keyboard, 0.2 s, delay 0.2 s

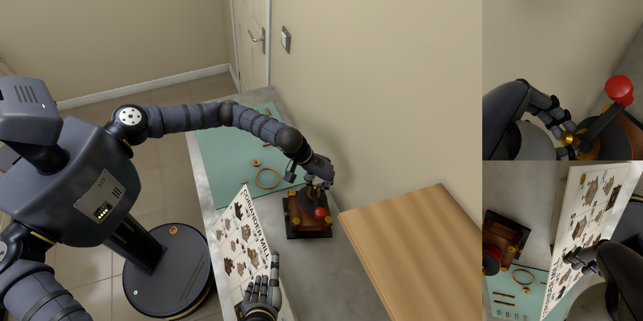R 26 645 146, 17 24 96, -10 97 -23, 96, tips 15 -12 123, 21 106 124, 4 106 125, -13 107 122, -28 104 102. L 188 768 426, 0 100 1, -97 0 24, 11, tips 15 -32 124, 24 -58 125, 6 -57 125, -10 -43 57, -22 -42 52. Base. Camera 1019, -6 82 57, 100 7 0

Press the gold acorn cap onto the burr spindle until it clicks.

L> f5 i1 x11
